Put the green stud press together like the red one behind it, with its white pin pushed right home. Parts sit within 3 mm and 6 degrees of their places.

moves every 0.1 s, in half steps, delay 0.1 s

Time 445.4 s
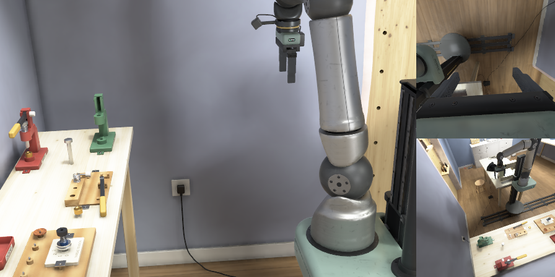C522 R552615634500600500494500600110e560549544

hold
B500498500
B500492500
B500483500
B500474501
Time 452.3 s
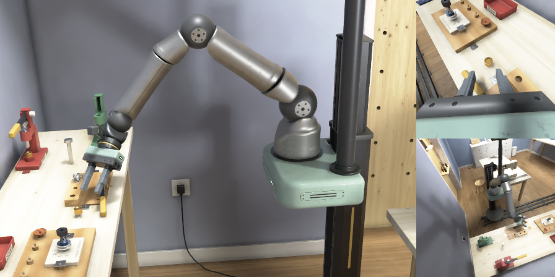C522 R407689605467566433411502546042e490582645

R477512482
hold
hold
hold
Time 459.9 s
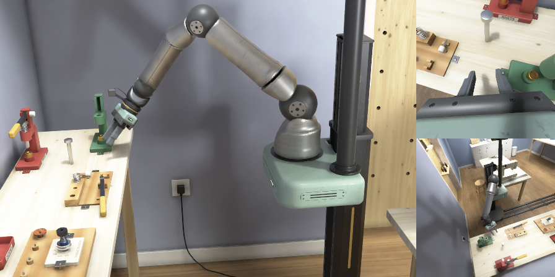C522 R405686694441577476459497591041e494580671

R477498396510482483500e487506423
R477498396510482483500e487510428
R475500400510482483500e484518430
R473500398510482483500e484524430
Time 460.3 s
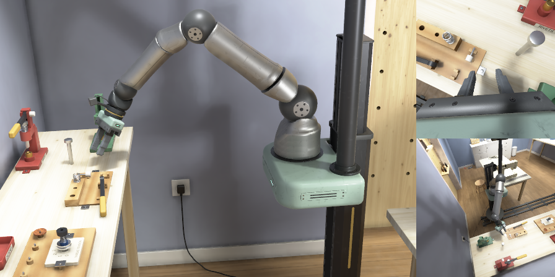C522 R400686671456586474445497584041e491581655

R473498398508482484500e485528435
R474498403508482484500e484532440
R478500415508484487500e485532449
R482500434507488490500
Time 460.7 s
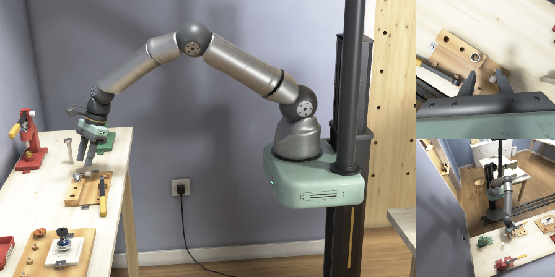C522 R394686649470592475434499575041e487587640

R488498459503494493500
R495500484500498497500
hold
hold
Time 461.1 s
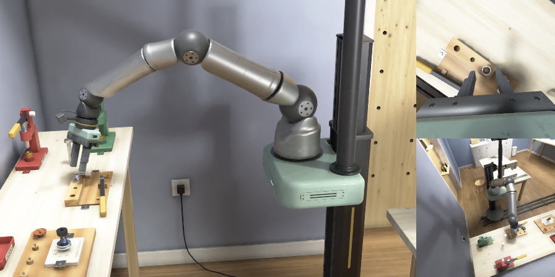C522 R392686642475594477431500572041e485591634

hold
R498512501
R496526501
R493532497
R493530493
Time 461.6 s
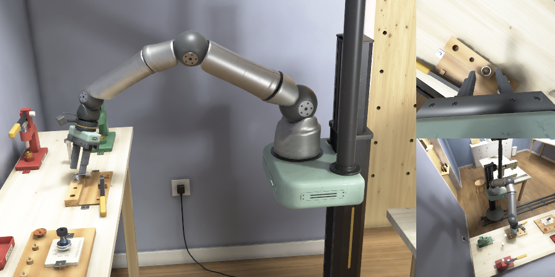C522 R392688642475594476431500572041e484593635

R493524493
R495520496500500500473
hold
R500502500
